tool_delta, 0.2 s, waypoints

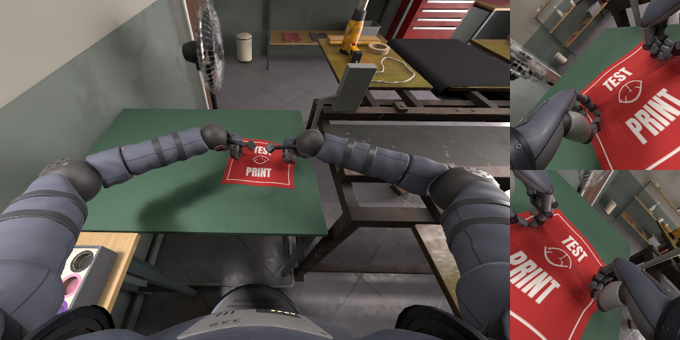R 122 543 466, 0 100 0, -9 0 100, 0, tips 17 51 116, 21 58 123, 4 59 122, -13 63 122, -28 87 110. L -70 541 486, 0 100 1, -26 1 -96, 16, tips 17 -46 117, 21 -61 122, 4 -94 125, -12 -80 121, -28 -89 109. Base. Head 0 52. Camera 556, 0 79 62, 100 0 0

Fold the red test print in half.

R500500502500500500511t498484508i500502502m500501503r500494500l500497500 L499502504499500500484t501489495i499510498m500515499r500506500l500502501 B500500500 E499500
